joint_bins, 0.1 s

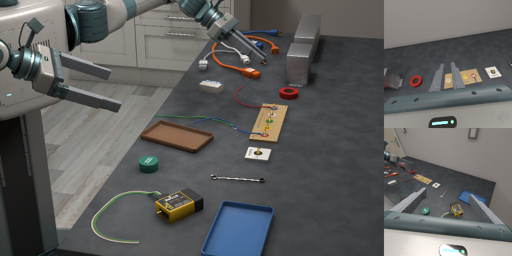R joints 64 31 -28 125 -98 78 21, 559 -28 314, 35 83 -44, 88 -44 -14, 128. L joints 90 111 -81 144 47 -69 -109, 436 590 193, 74 37 -57, 47 -88 5, 18. Torso joints 586. Camera 1641 -739 855, -67 59 -45, 67 75 -2

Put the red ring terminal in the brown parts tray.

128 128 128 128 128 128 128 255 126 126 117 125 119 128 137 36 128
